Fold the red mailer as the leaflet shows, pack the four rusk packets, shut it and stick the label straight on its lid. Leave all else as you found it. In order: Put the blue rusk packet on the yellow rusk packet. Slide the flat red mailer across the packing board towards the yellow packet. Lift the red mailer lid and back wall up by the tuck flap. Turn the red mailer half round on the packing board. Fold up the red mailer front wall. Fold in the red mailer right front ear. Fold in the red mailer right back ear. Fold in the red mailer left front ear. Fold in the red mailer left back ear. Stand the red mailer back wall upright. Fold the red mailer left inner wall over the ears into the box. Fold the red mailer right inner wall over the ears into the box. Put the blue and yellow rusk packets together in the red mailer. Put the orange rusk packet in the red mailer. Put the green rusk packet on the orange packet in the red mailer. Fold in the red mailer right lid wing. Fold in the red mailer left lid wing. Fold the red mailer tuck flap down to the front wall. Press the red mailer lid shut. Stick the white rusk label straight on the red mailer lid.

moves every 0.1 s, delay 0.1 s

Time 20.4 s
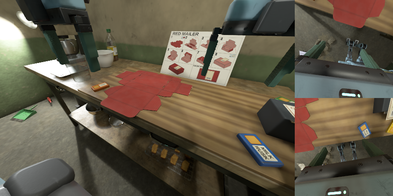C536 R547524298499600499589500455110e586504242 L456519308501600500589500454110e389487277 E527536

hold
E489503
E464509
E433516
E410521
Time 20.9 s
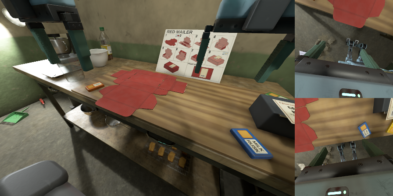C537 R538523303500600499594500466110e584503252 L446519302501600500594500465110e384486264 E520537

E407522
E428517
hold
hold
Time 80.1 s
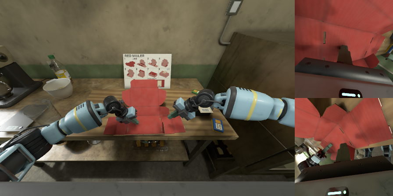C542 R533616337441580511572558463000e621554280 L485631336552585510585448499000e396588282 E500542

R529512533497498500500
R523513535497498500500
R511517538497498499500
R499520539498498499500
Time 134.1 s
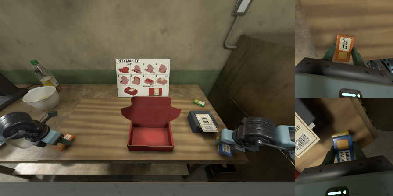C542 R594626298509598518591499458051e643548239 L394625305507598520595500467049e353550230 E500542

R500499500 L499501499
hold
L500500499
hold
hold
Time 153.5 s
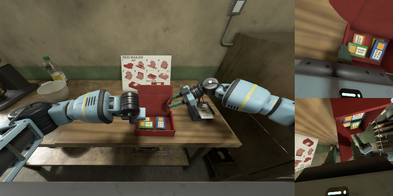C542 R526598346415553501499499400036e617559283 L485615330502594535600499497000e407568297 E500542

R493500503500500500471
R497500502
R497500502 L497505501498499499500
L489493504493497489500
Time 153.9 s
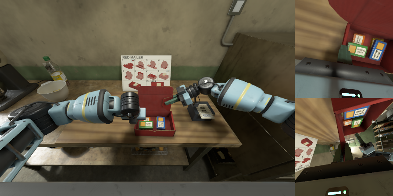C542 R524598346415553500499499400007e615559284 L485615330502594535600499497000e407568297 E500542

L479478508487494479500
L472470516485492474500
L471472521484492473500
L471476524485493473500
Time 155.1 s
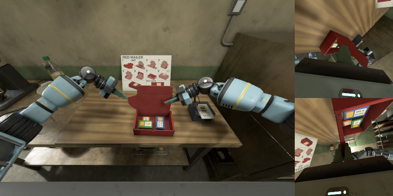C542 R523598346415553501499499400007e615559284 L473594355577564498559430541000e395573289 E500542

L508501478501498500500
L500502475503496500500
L504501475506494500500
L512501477507492500500
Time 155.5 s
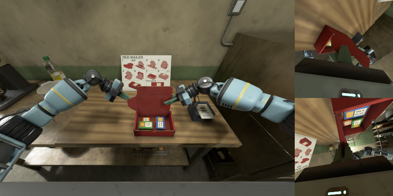C542 R523598346415553498501499400007e615559284 L478594347577564504557429541000e388576283 E500542

L519501480507491500500
L524501486507492500500
R500500502502504500500 L524502490507493500500
R499501496511504500500 L516505488
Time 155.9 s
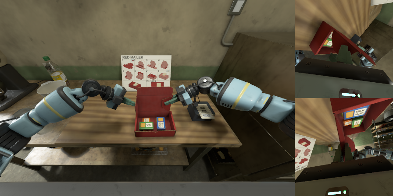C542 R523598346415553499501499400008e615559284 L485594340575562521552424540000e385577280 E500542

R499502488520502500500 L507509483501499499500
R499504483524501500500 L501511482
R499505483525501500500 L499513482500500500500
R499507484526500500500 L499515485
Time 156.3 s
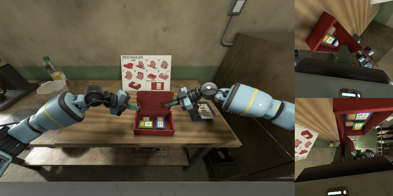C542 R523599341415551516498528404007e624560276 L488598334575561524550423539000e383579277 E500542

R499508484526499500500 L499516487
R499510485525499500500 L500517488
R499511485525499500500e509505486 L500518489
R499513487525499500500e507504489 L499519491
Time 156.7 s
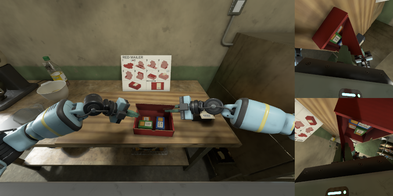C542 R523602335416542535498562421007e629562268 L487605328575561524550423539000e381582273 E500542

R499513488523500499500e504503495 L496517493
R499509492514500499500e502502499 L482507493500503502500
L470495492499506503500
L474479493499507503500
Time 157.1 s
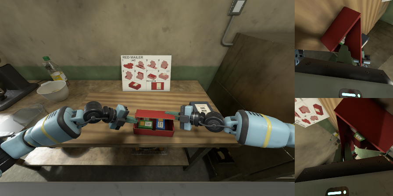C542 R523606331416531544498581441007e630563266 L482610324575563522553424538000e376581268 E500542

R499502500500500500500e499499502 L487470492498507503500
L499461493498507504500
L506459494499507504500
L514462495499507504500
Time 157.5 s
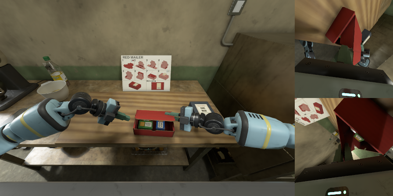C542 R523606331416531544499581441007e630563267 L478596321573567513560428534000e375573272 E500542

L521470495498507504500
L532481496498507504500
L540491498499507503500e533494532
Re500500501 L541496498499507503500
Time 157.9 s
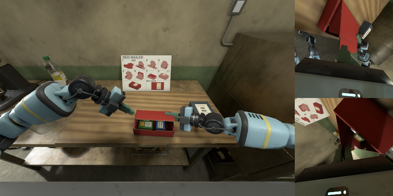C542 R523606331416531544499581441007e630563266 L489585319570571504568432528000e386570284 E500542

L536496498499505503500
L524497499500503502500
L513499500500502501500
L505499500
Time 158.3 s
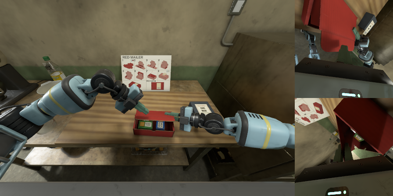C542 R523606331416531544499581441007e630563267 L501584318567574499572435524000e396568292 E500542

L502500500
L501500500
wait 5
L500500501
hold
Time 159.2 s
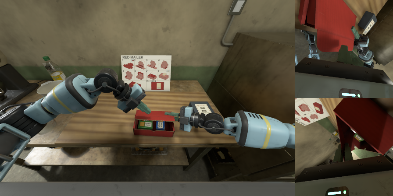C542 R523606331416531544499581441007e630562267 L502584318567574499572435524000e397568292 E500542

hold
hold
Re501508496 L521503498500502500500
L541506496500503500500
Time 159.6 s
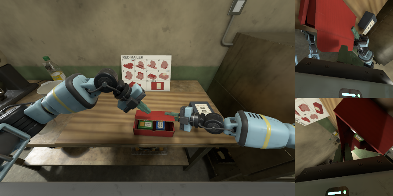C542 R523606331416532544499581441007e630564266 L506584318567574498572435523000e400568293 E500542

L551508494500503500500
L546507494501503500500
L528513489501501500500
L509519486502499500500
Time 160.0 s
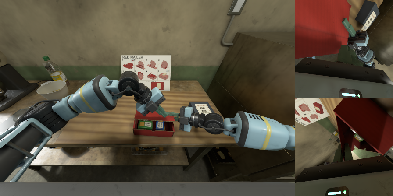C542 R523606331416531544499581441007e630564266 L523588314567574495573435520000e414570298 E500542

L499524487504497499500
L498527490505495500500
L498530497505495500500
L499531504504496500500
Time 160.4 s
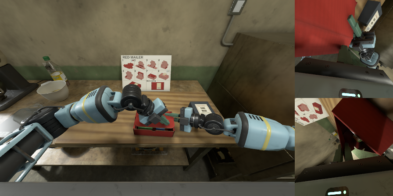C542 R523608331416533544501581441008e630565266 L524597311568573505571432519000e411576296 E500542

L499529513503496501500
R497495500500501503500 L499526517502497502500
R496497497505500502500e500518491 L499522511
R496503492510499501500 L499515504
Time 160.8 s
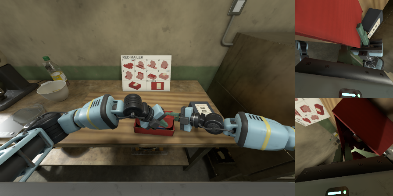C542 R523607331416530546499583444007e630568264 L524607315568573510571432520000e411580294 E500542

R498507491514499500500 L499511498
R498508492514500500500 L499511497
R498509493514500499500 L498510497
R498510494514499499500 L498508497501499500510
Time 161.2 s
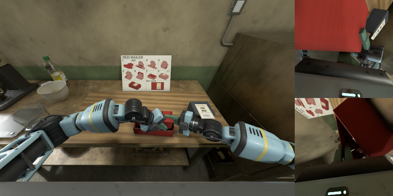C542 R523610329417521551500592462007e629581256 L523612313567573509571433520000e411583292 E500542

R499508496510499499500 L495495495501500502500
L491478493501502506528
R500503498501500500500 L487469497501505512500
L486471501500507517528
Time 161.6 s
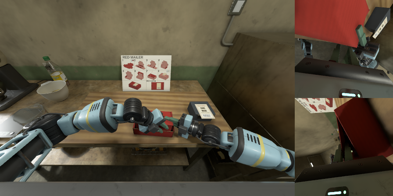C542 R523612328417517553501595470007e629584254 L520606311560579508578439516031e411576295 E500542

L485482510499508519500
L484494516499508520528
L483502520500508520500
L483504522500508520528
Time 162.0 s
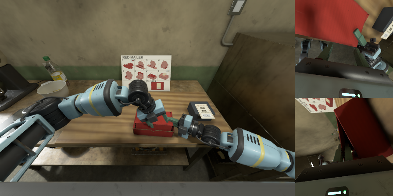C542 R523612329417517553501595470007e629584254 L514602316536593502593464507073e418564301 E500542

L482504524500508520500
R499500498500499500514 L482506523501508520521
R499500499500499500509 L485509519501508518500
L487513515500506515500
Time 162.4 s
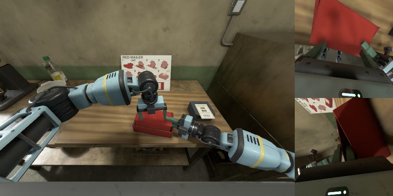C542 R523612328417517553500595470021e629584254 L507605325508600500600492495108e428556304 E500542

L491512510500504509500
R501499500
R512497493
R525495484
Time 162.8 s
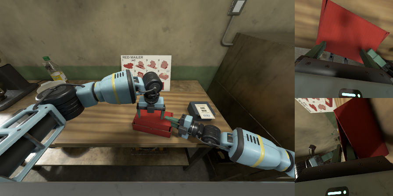C542 R525612327417517552501595470016e630582253 L505607328500600500600500492107e431556304 E500542

R533493480
R533492479
R522495486 L501508500
R509498494 L501517500
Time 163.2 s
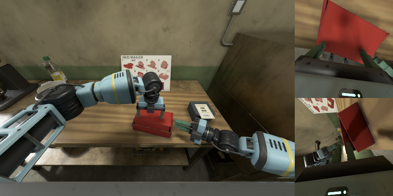C542 R537609320417517553501595470016e638568247 L505608328500600500600500492108e430556304 E500542

L500521500
L500519501
L500517501
L501515500
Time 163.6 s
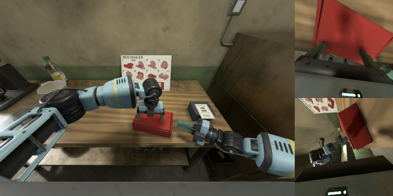C542 R538609319417517552500595470016e639568246 L505616328500600500600500492107e431560303 E500542

L500510500
hold
hold
L500507499
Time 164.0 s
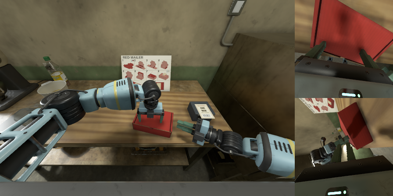C542 R538609319417517552501595470016e639568247 L505617329502600501600498492107e430561304 E500542

R500500501 L500498499
L500486499
L500474500
L500467500
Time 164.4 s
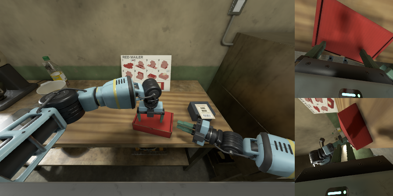C542 R537609319417517552500595470016e639568246 L505611328501600500600499492108e430558304 E500542

L500476500
L500487500
L500495500
L500497500
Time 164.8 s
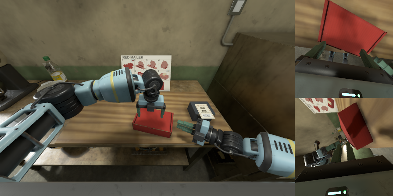C542 R537609319417517552501595470016e639568246 L505604328501600500600499492108e430554304 E500542

hold
hold
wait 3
R500501501
hold
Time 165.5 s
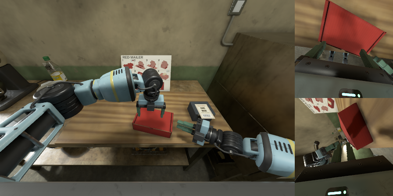C542 R537609319417517552501595470016e639568246 L505604328500600500600500492108e430554304 E500542

hold
hold
R508499500492504512500
R517499499484507524503
R521500499480509529500
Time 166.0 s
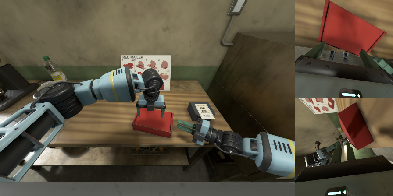C542 R540609319417511554488592463016e639568245 L505604328501600500600499492108e430554304 E500542

R521500499480509529500
R521500500480509530500
R521501499480509530503
R521501499480509529500
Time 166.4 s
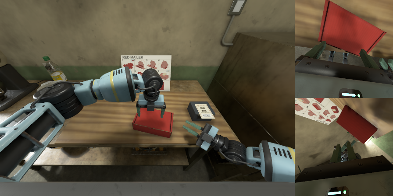C542 R549609319424494564447563443022e640569242 L505604328501600500600499492108e430554304 E500542

R521500499480509529500
R520500499481509530500
R520500500481509530503
R520500500480509529500
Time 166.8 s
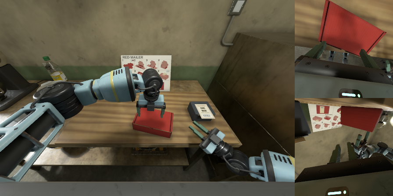C542 R558609318438484577421515440025e640570239 L505604328501600500600499492108e430554304 E500542

R521500499480508529500
R521500499480509530500
R521500499480509530503
R520500499480509529500
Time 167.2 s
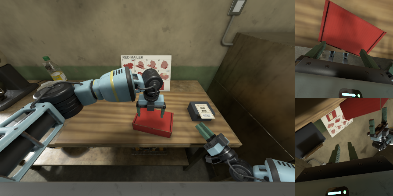C542 R567609318456485589419463454028e641568235 L505604328501600500600499492108e430554304 E500542

R520500499481509529500
R520500499480509529500
R521500500480508529504
R521500500480508529500
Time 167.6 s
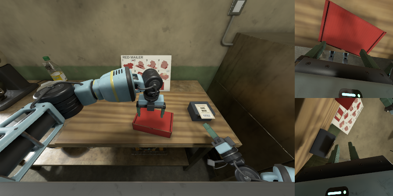C542 R575609318472498596441421481032e643563231 L505604328501600500600500492108e430554304 E500542

R520501499480509529500
R520500499480509529500
R519501501481509528500
R514505510485507523500
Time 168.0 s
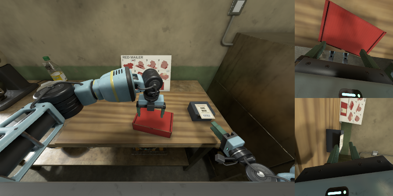C542 R584609317482517597480403513032e645554227 L505604328500600500600500492108e430554304 E500542

R507511518490504516503
R503509515494502508500
R501504507
hold
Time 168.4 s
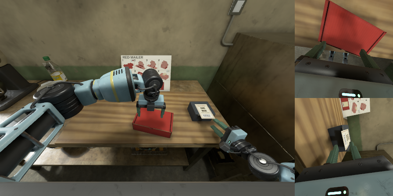C542 R587612323483526595501404527035e645555228 L505604328500600500600500492108e430554304 E500542

hold
hold
R500501500
hold
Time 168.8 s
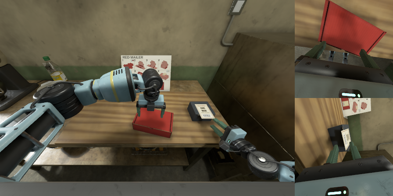C542 R587613323483526595501404527035e645555228 L505604328500600500600500492108e430554304 E500542

hold
hold
R498503511500500500497
R496506521500500500494
R496505527
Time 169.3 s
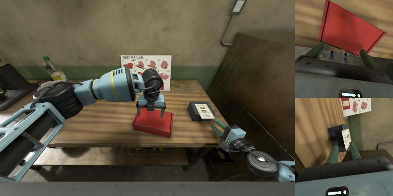C542 R586614326483526595501404527029e644559231 L505604328500600500600500492108e430554304 E500542

R496502525500500500494
R497500515
R499499505500500500494
hold
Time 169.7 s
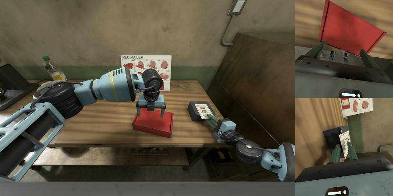C542 R585614334483526595501404527018e643562235 L505604328500600500600500492108e430554304 E500542

R501500500500500500494
hold
R500500500500500500496
hold
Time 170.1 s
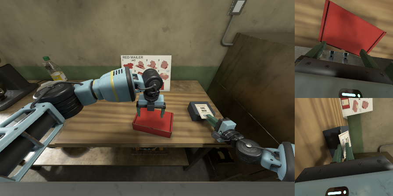C542 R585614334483526595501404527005e643562235 L505604328500600500600500492108e430554304 E500542

R500500499500500500497
hold
hold
R500496500 L508501520501503495494
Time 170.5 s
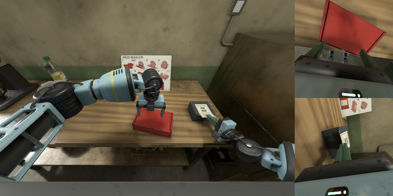C542 R585613335483525595501403525000e643562235 L505604328501600500600499492108e430554304 E500542

R500486500 L516501539501506491500
R500476501 L518501547501508489494
R500474501 L518501546502508488494
R500471502 L517501545503508488494
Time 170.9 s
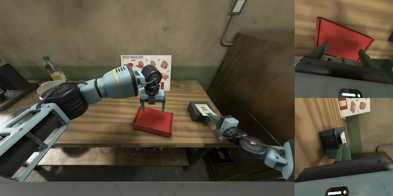C542 R585606335483526595501404526000e644558233 L511604343513599500598487483096e437555304 E500542

R498470502 L517501542502507489494
R480478500500502500500 L512501529502505493494
R458490496500504500500e492520528 L505501512501502497494
R444497494500505500500e485533543 L500500503501500499494
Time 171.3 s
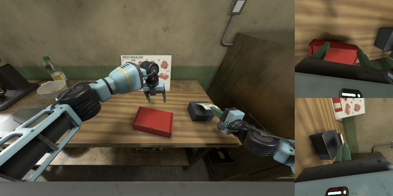C542 R579596335485526595501404527000e643559237 L516605358525597501594476474084e446556304 E500542

R441498494501506500500e477540550 L499500501501500500494
R442501493500506500500e468545553 L500501500500500500494
R443500493500506500500e459545553 L501500500500500500494
R443502493500506500500e449545551 L500500500500500500494
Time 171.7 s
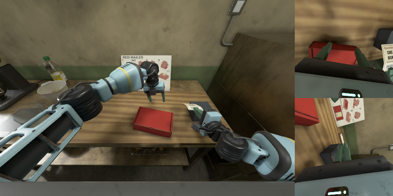C542 R555596332493526596503404526000e630577259 L517605358526597501593475474072e446556304 E500542

R442502494500506500500e441543547 L500499500500500500494
R443504494500506500500e435539541 L500500500500500500494
R443505493500506500500e431534535 L500501500500500500494
R443505493500506500500e429527528 L500500500500500500494
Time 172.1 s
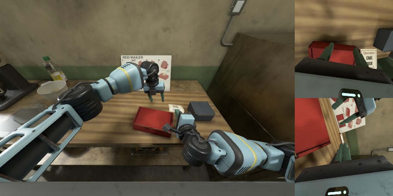C542 R530597329501526596505404526000e603594277 L517605358525597501593476474060e447556304 E500542

R444506493500505500500e430521520 L500500500500500500494
R461510494500503500500 L500500500500500500494
R484515496 L500500500500500500494
R498517497 L501500499500500500494
